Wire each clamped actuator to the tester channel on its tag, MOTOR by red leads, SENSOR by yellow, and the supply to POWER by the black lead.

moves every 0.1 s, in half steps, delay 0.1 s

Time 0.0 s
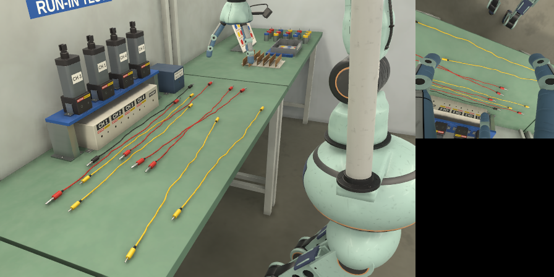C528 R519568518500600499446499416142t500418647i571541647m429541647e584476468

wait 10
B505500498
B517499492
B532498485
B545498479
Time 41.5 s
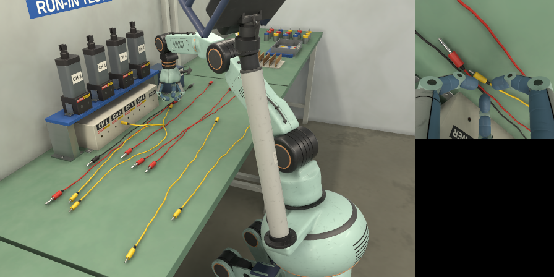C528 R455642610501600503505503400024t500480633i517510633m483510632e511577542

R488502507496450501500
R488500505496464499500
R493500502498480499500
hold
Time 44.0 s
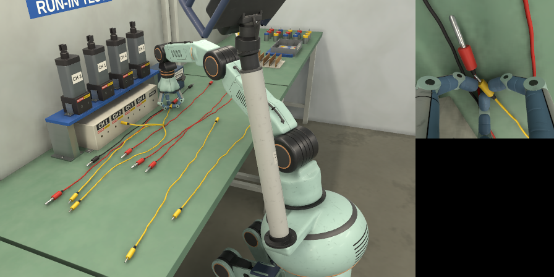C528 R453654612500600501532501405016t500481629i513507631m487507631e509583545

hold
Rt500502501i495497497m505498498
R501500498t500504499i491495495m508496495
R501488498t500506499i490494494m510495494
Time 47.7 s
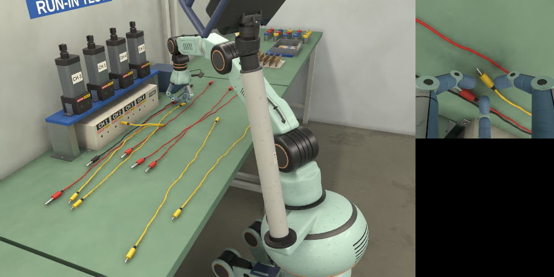C528 R467647618501600501462501408027t500479632i519511632m481511632e515578546

R499478498503556497500t500506497i492495495m508495495
R499482498503560497500t500500501i499500500m501500500
R499488498505562497500t500504498i493496497m507496496
R498494499505560497500t500499501i500500502m500500502
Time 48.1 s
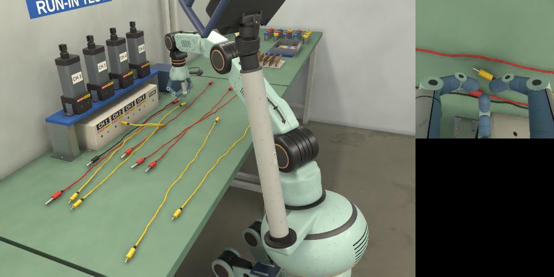C528 R466643618504600503426505433017t500483631i513508629m486508629e515577545

R499498498505560497500t500498502i503502504m497502504
R499502498507562498500i505503504m495503504
R499500498509560498500
R499500498509560498500
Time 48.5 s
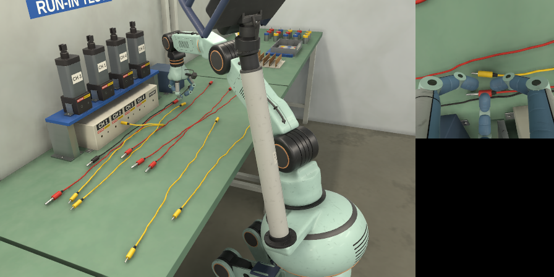C528 R466642617508600505404509474022t500481632i516509632m484509632e513578544

R499500498508560500500
R499500498508560500500
R501500498510560501500
R501500498510560501500
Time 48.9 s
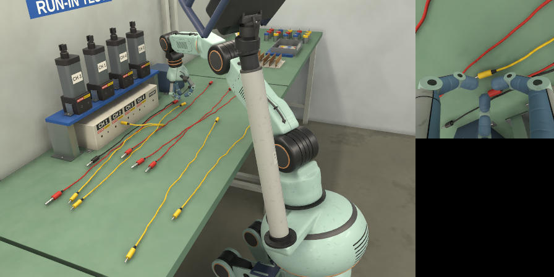C528 R466643617512599508404509526023t500481633i516510632m483510632e513577543

R501500496510560501500
R501500496512560502500
R501500496512560502500
R501500496511560503500
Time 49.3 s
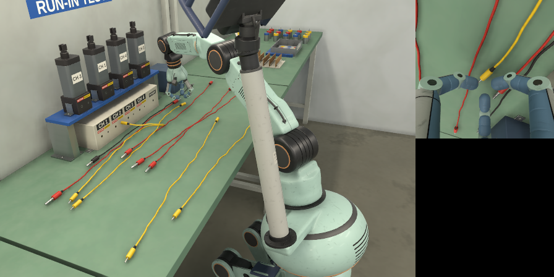C528 R467642616515598510422505562023t500481633i516510632m483510632e512577542

R501500498513560504500
R501500498516560503500
R501500496513558504500
R504500495515560505500
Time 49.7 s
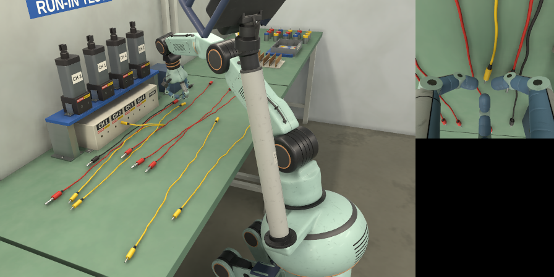C528 R467643616518598513456496590023t500481633i516510632m483510632e512576541

R506500493515560505500
R506500495515558505500
R506500495517558507500
R506500495517558507500
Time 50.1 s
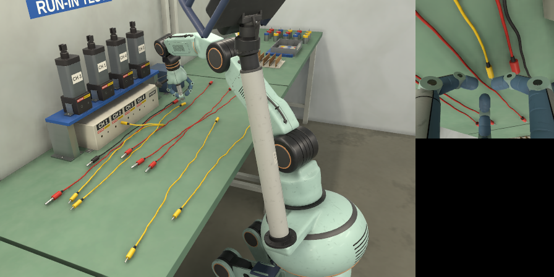C528 R468643615521596516500483599023t500481633i516510632m483510632e512574539

R506498495517558507500
R504498495519558508500
R501494496519558508500
R499490498518558510500
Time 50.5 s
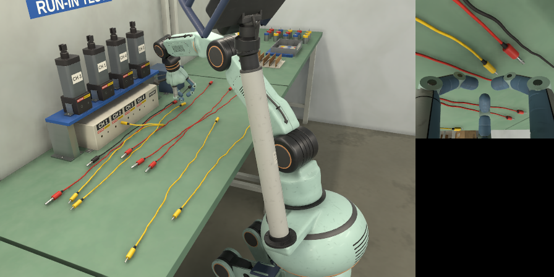C528 R469642614524595519543472586023t500481633i516510632m483510632e512572537

R496490501518558510500
R494490500520558510500
R492496500520556510500
R492502500520556510500
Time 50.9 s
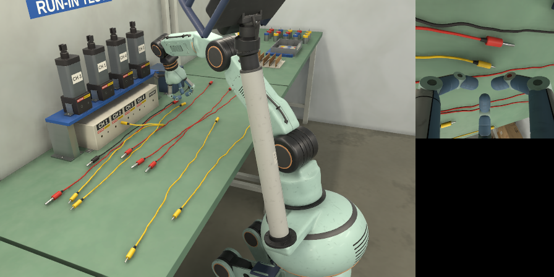C528 R468640614526594522576466555023t500481633i516510632m483510632e511573537

R493510502522556511500
R493512502521556513500
R492510500521556513500
R489508501521556513500
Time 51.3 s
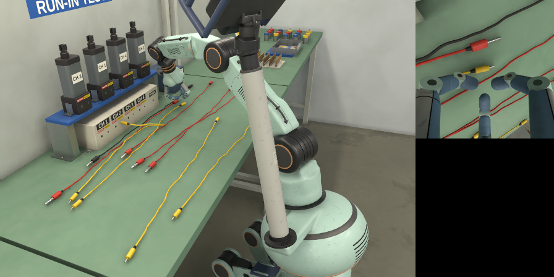C528 R466642614529592526594468511023t500481633i516510632m483510632e509574536

R487504502523554513500
R491500503521548513500
R494500500516538511500
R496500501511524505500
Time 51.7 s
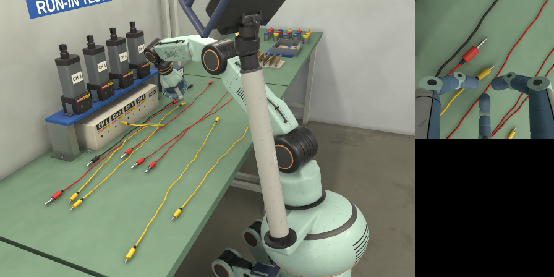C528 R464643615530591529594477473023t500481633i516510632m483510632e508575536

R496500501506512502500
hold
hold
hold
R504520501498492499500
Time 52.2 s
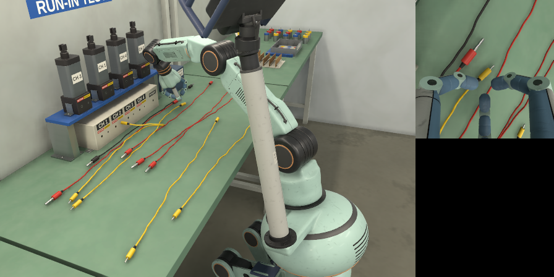C528 R464642615531590529592479468023t500481633i516510632m483510632e507576536

R506538502498486499500
R506540502500488500500
R504534501499492502500
R502528501499494502500
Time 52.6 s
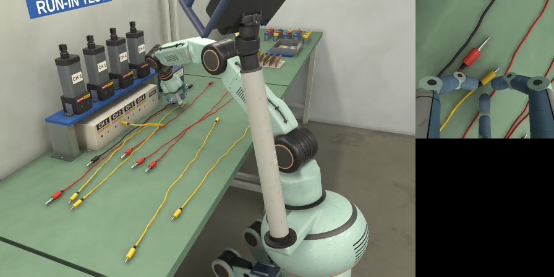C528 R465650615529591531594478475023t500481633i516510632m483510632e508575536

R502522501t500506500i496497500m504498500
R501514498500500500500
hold
Rt500504500i496498500m504497500
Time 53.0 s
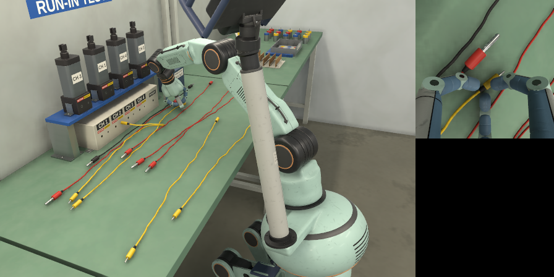C528 R465652615527591532595480477016t500485633i515509632m486508632e508574536

Rt500504500i496498501m504497500
R502512501t500504500
Rt500504500m504498500
Rt500504500i497498502m504498500
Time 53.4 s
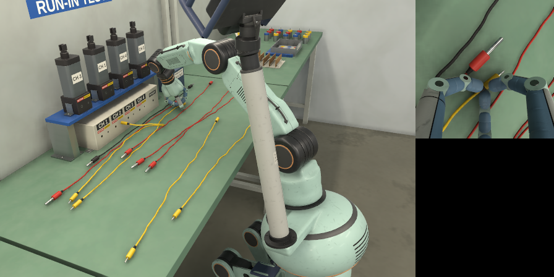C528 R465652615527591532595480477008t500489633i513507631m490506632e508574536

Rt500499500i501501502m502499500
Rt500502498i498499500m503498498
Rt500504497i496498499m505497496
hold
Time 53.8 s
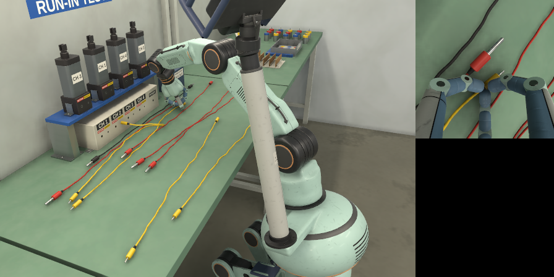C528 R465652615527591532595479477007t500490632i512507630m492505633e508574536

hold
R502502501
R502492501
R502478501
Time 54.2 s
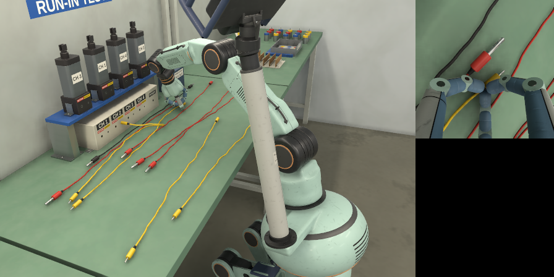C528 R465652615528591532595479477004t500490633i509506629m492506633e508574536

R500468500i500499501m504497497
R500460500t500503498i501500501m503497497
R500458500
R500472500
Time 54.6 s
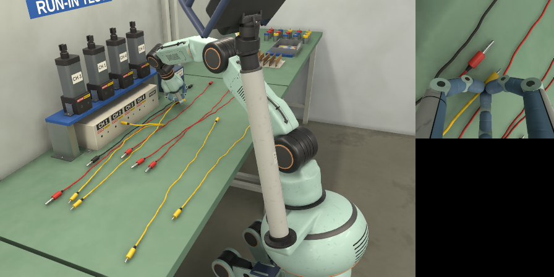C528 R465644615528591531595479477004t500491633i509505630m492506633e509573535

hold
hold
hold
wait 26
R499474498
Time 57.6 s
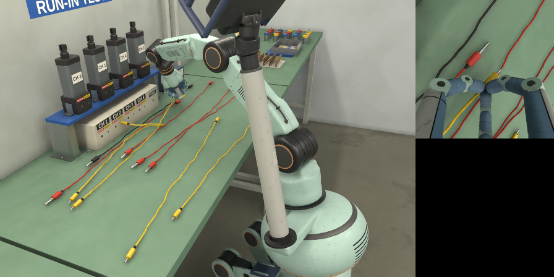C528 R465642615528591531595479477004t500491633i510505630m492506633e509573535

R497452491500496500500t500505497i497498499m506495495
R489460476496474501500t500508494i493496495m510492491
R481484461493452504500t500510493i491495494m512491489
R475494451492442506500t500510493i492495495m513490489
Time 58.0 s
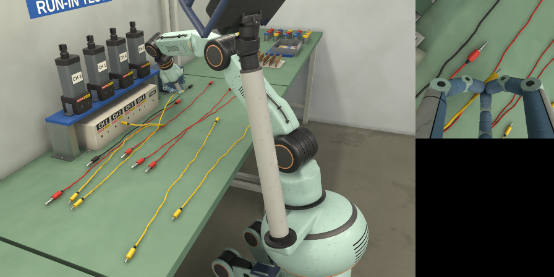C528 R463635612523592533597479490001t500492632i507504628m493507633e513567530

R474498446493442504500t500512492i491495494m515489487
R475500444493442504500t500513491i490494493m516488485
R474502442494440505500t500514490i489494491m517488484
R476500441498440506500m517487483
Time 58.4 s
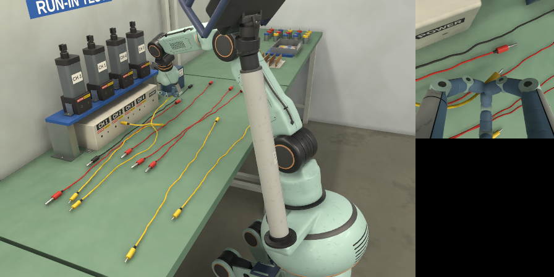C528 R457635600504594534592483534000t500492633i506504629m493507633e520558521

R477502439500440506500i488493491
R473500429502440507500t500511491m514483483
R477498430507442506500t500508494i489495492m510485488
R480502435508440507500t500507496i492497495m506487492
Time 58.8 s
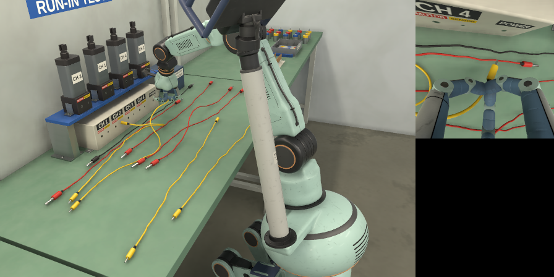C528 R450635584482593533565486575000t500496631i508503630m499509631e528551513

R480502435510442507500t500504499i495499498m503490496
R481502432515442507500t500502500i498500500m500491498
R480504434517444507500t500503499i497500499
R472516448515454507500t500504497i495500498m502492496
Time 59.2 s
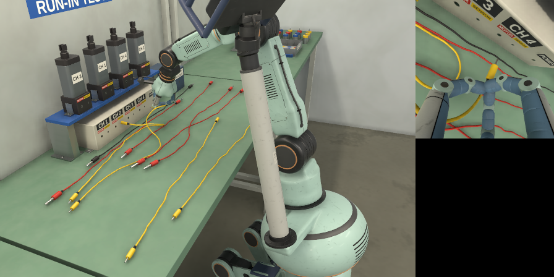C528 R446636571466588532532480592000t500495633i509503631m498508633e536546506

R462528468513464506500t500505497i494499497m503491495
R457536491507480504500t500506496i493499496m504491494
R462534507i493498496m505491494
R479520508t500507495i492498495m505490493
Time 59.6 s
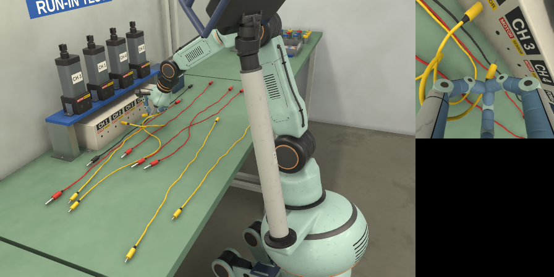C528 R438642566456585530513473595000t500495633i509503631m498508633e531548509

R493506502
hold
hold
R500500500502504507500
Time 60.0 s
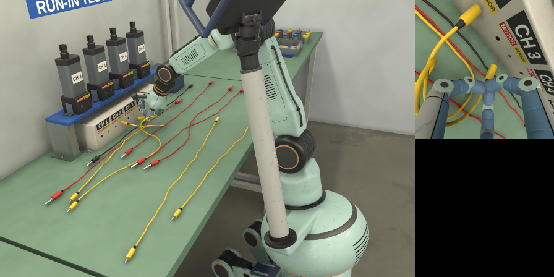C528 R436643567456585530513473596000t500495633i509503631m498508633e530549509

R500500500506510514500
R498500499509514517500
R498498499509516519500
R498498499507514519500
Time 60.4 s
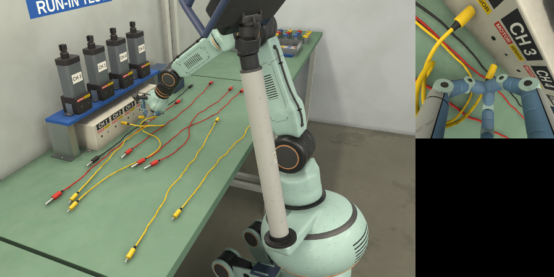C528 R435643567450578537523470593000t500495633i509503631m498508633e532548508

R499500498506512516500
R497500497505508512500
R498500499502504507500
hold
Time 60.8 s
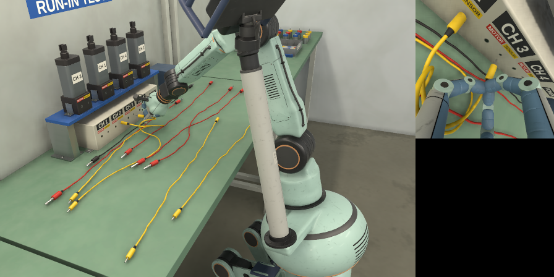C528 R435643567445571544533470589000t500495633i509503631m498508633e533547507

R499498502
hold
hold
R495500503501502502500
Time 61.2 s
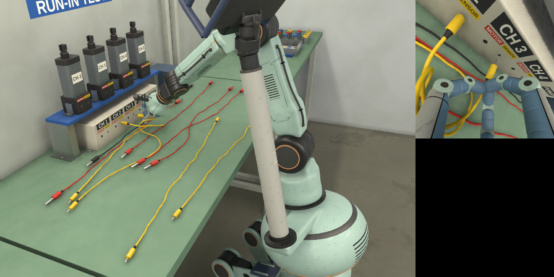C528 R435643567445571544534470589000t500495633i509503631m498508633e533547507

R490500505
R488500507
R490500505
R493500502
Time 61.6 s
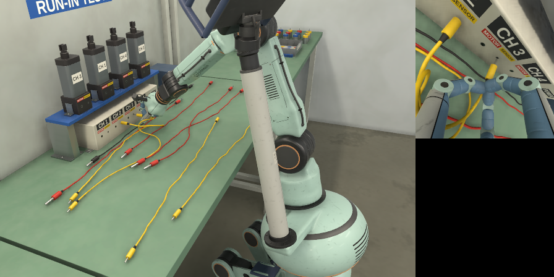C528 R433643568445570545535470589000t500495633i509503631m498508633e531548508

hold
hold
hold
hold
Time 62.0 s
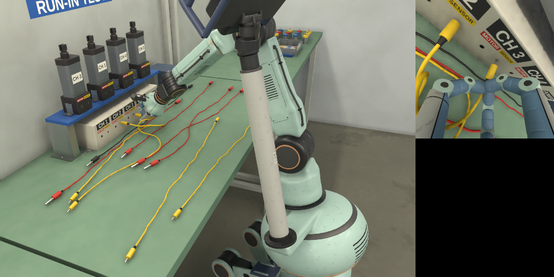C528 R432643568445570545535470589000t500495633i509503631m498508633e531548508

hold
R490500505
R481500509
R476500510t500505497i494499497m503491495
R476500510t500504498i496500499m502492497
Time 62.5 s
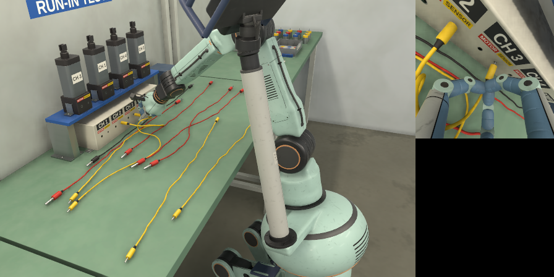C528 R431643569445570545535470589000t500495632i509503631m498508632e529549509

R479502508
Ri495499498m503492497
Rt500505497i494499497m504491496
Rt500506497
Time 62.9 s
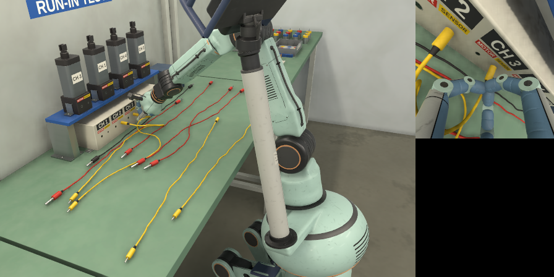C528 R429642569445570545535470589000t500494632i508503631m497508632e528550509

Ri493498496m505491495
R490502505i494499497m506493496
R497502503t500499499i499502499m499497498
R502504501t500490500i506505501m491502500
R502504501t500486502i509507502m487505501
R507496498t500488501m486505502
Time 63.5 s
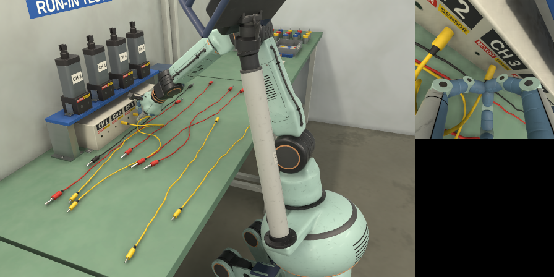C528 R429643569445570545535470589010t500486632i512506632m492509631e529549509

R514478494m487502502
R527462487m494499500
R544456480m499499500
R552458472502496494500t500498500i502502500m500501500
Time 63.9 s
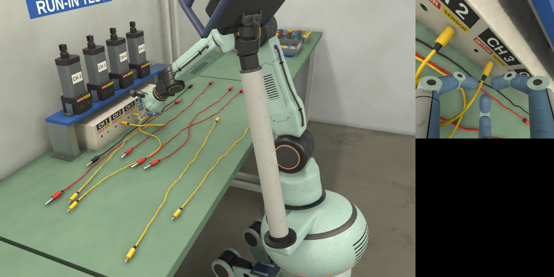C528 R434637567445570545535470589025t500480633i517510633m481510633e536546505

R543472461506486479500m500501500
R525488451510474466500
R512498445510466459500
R507502443506460458500
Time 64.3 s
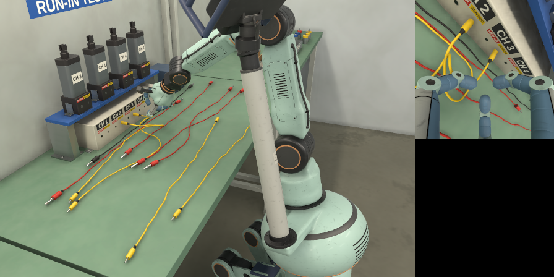C528 R442632558451576542516460590028t500479633i519511633m481511633e544543501

R503504440503456457500
R503504442499454462500
R501502442495450469500
R501502442490446476500
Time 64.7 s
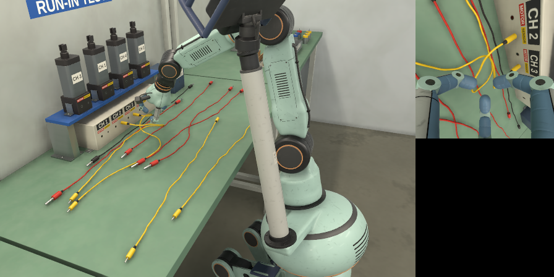C528 R443633545464589529474461588028t500478633i519511633m481511633e543544501

R501502442489444480500
R500500444489446482500
R500500444485444487500
R498502443483442493500
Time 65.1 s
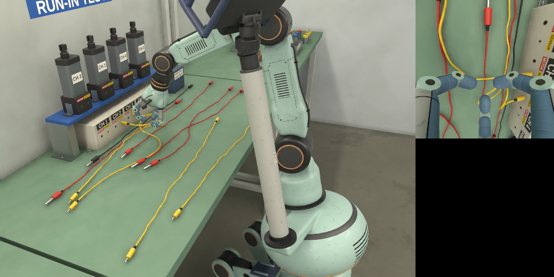C528 R444633531469595507435474572028t500478633i519511633m481511633e541544502

R498504443484442497500
R498506445483444501500
R499508448481444507500
R499514448483448509500
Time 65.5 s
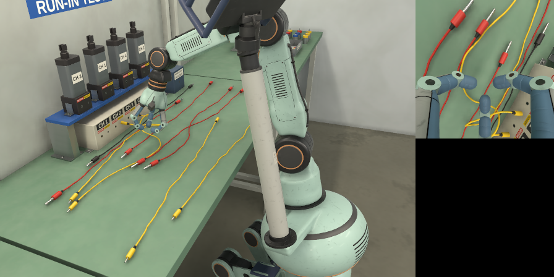C528 R443633518472594482410481540028t500478633i519511633m481511633e538545503

R499528439488460507500
R499538439493474504500
R501540448
R500532465498496501500
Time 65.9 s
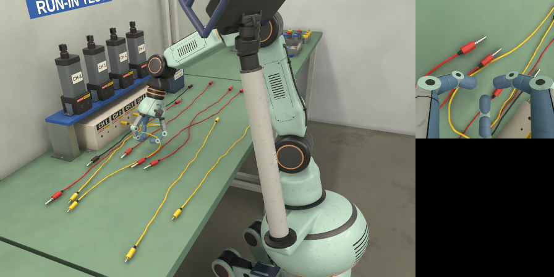C528 R443640505474591468404479517028t500478633i519511633m481511633e535546504

R500516485
R501506496
hold
hold
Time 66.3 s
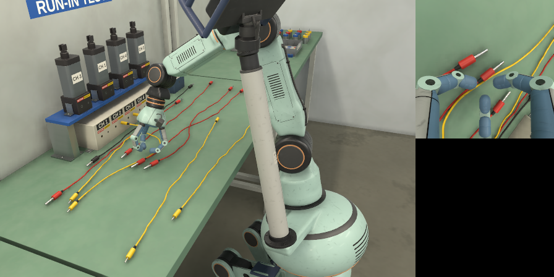C528 R443643501474591467404479517028t500478633i519511633m481511633e535546504

R496516499
R491534495
R491536495500502500500
R494532498
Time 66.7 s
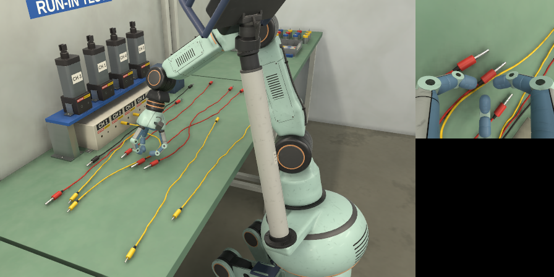C528 R442648501474591467404479517028t500478633i519511633m481511633e532547504

R498526499
R500520500t500505500i495497500m504497500
R500514500i496498500
R500514500m504497500
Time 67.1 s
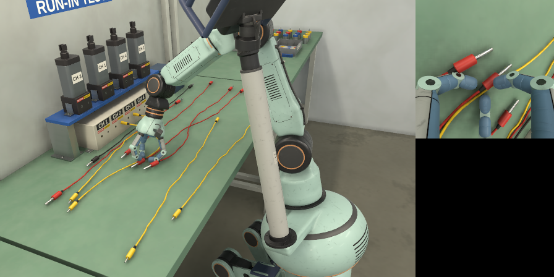C528 R442652501473591467404478518025t500481632i520512632m483510632e530548505

Rt500503500m504497500
Rt500503500m504498500
Ri496498501m504498500
Rt500503500i500500501m504497500
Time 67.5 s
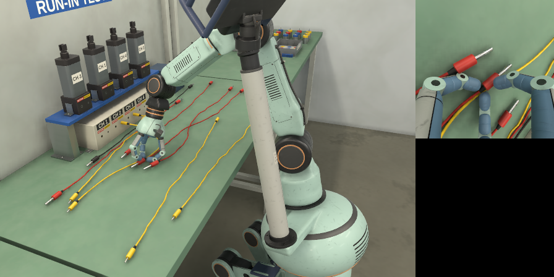C528 R442652501473590467404478518019t500485632i520511632m487508633e530548505

Rt500504500m504497500
Ri500501501m505497500
Rt500501501i501501502m504497500
Rt500498500i501501501m504496499
